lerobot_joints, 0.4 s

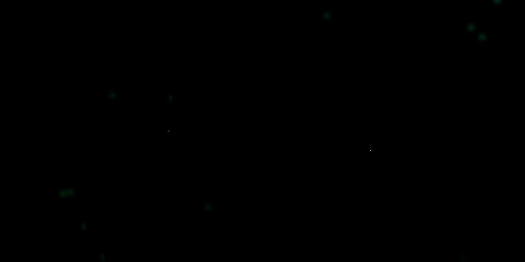R joints -26 138 44 73 130 -107 18, 458 -339 1318, 0 0 -100, 0 100 0, 80. L joints 106 71 -88 84 -12 -14 102, 643 375 1524, 94 0 35, 0 100 0, 0. Torso joints 856. Camera -91 497 2100, 72 -40 -56, -49 -87 -1
{"right_j1.pos": -26.2, "right_j2.pos": 138.4, "right_j3.pos": 44.1, "right_j4.pos": 73.0, "right_j5.pos": 129.8, "right_j6.pos": -106.7, "right_j7.pos": 18.5, "right_grip.pos": 100, "left_j1.pos": 105.9, "left_j2.pos": 70.7, "left_j3.pos": -88.4, "left_j4.pos": 84.1, "left_j5.pos": -12.4, "left_j6.pos": -13.7, "left_j7.pos": 101.7, "left_grip.pos": 0, "t1.pos": 856.3}

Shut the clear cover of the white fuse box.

{"right_j1.pos": -26.0, "right_j2.pos": 138.2, "right_j3.pos": 44.0, "right_j4.pos": 73.3, "right_j5.pos": 129.8, "right_j6.pos": -106.8, "right_j7.pos": 18.6, "right_grip.pos": 100, "left_j1.pos": 107.6, "left_j2.pos": 86.1, "left_j3.pos": -89.7, "left_j4.pos": 104.8, "left_j5.pos": -7.4, "left_j6.pos": -18.9, "left_j7.pos": 97.2, "left_grip.pos": 92, "t1.pos": 856.3}
